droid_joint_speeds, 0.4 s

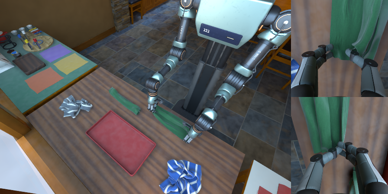R joints 9 -4 77 6 -77 -1, 495 -167 820, 14 17 -98, 99 -1 14, 0, tips 0 -2 142, 12 3 144, -12 5 145. L joints 21 -8 58 1 -76 2, 521 135 803, 3 -14 -99, -100 1 -3, 30, tips 0 24 146, 12 -23 147, -12 -24 147. Torso joints 867. Base. Camera 998 148 1724, -49 -38 -78, -61 79 0

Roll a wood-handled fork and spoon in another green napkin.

[0.00, 0.00, -0.01, 0.00, 0.00, 0.00, 1.00, 0.000, 0.000, 0.000, 0.000, 0.000, 0.000, 0.000, 0.000, 0.000, 0.03, 0.01, -0.10, 0.01, 0.07, 0.00, 0.76, 0.000, 0.000, 0.000, 0.000, 0.000, 0.000, 0.000, 0.000, 0.000, 0.000, 0.000, 0.000, 0.000]
